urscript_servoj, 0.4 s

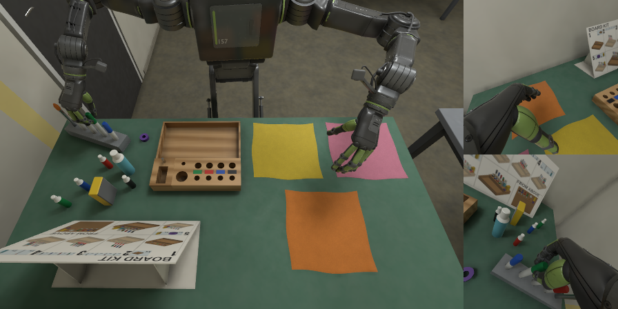R joints 83 116 -88 123 69 -54 37, 312 -524 148, -1 0 -100, 93 -38 0, 10, tips 15 35 124, 24 60 125, 6 60 125, -10 42 56, -22 42 51. L joints 76 68 -69 101 -88 54 -147, 522 256 204, -5 -46 -89, -99 11 0, 96, tips 15 12 123, 21 -106 124, 4 -106 125, -13 -107 122, -28 -104 102. Torso joints 395. Base. Camera 858 -33 760, -51 0 -86, 4 100 -2
servoj([1.4423, 2.0300, -1.5274, 2.1488, 1.2073, -0.9353, 0.6413]) # right
rq_move(228) # right
set_thumb([0.015, 0.035, 0.124]) # right
set_index([0.024, 0.060, 0.125]) # right
set_middle([0.006, 0.060, 0.125]) # right
set_ring([-0.010, 0.042, 0.056]) # right
set_little([-0.022, 0.042, 0.051]) # right
servoj([1.3181, 1.1906, -1.1988, 1.7695, -1.5433, 0.9414, -2.5613]) # left
rq_move(0) # left
set_thumb([0.015, 0.012, 0.123]) # left
set_index([0.021, -0.106, 0.124]) # left
set_middle([0.004, -0.106, 0.125]) # left
set_ring([-0.013, -0.107, 0.122]) # left
set_little([-0.028, -0.104, 0.102]) # left
set_torso([0.395])
set_base([0.000, 0.000, 0.0000])

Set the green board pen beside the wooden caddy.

servoj([1.4721, 2.0212, -1.3228, 2.1310, 1.3620, -1.1269, 0.5631]) # right
rq_move(255) # right
set_thumb([0.016, 0.049, 0.120]) # right
set_index([0.022, 0.053, 0.123]) # right
set_middle([0.006, 0.052, 0.122]) # right
set_ring([-0.010, 0.043, 0.056]) # right
set_little([-0.021, 0.041, 0.051]) # right
servoj([1.3206, 1.1911, -1.1973, 1.7690, -1.5409, 0.9454, -2.5619]) # left
set_torso([0.394])
set_base([0.000, 0.000, 0.0003])
